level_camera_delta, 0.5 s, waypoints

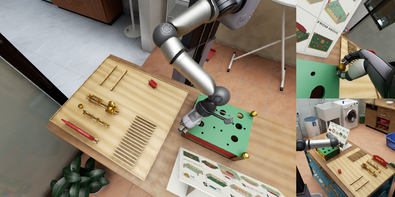R 157 629 197, 1 100 0, -88 1 -48, 28, tips 13 19 105, 20 60 105, 6 59 105, -8 34 56. Base. Camera 748, -2 88 48, 100 3 0

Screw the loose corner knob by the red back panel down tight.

R500499500500502500490t500506500i500496500m500495500r500500499 B500500500
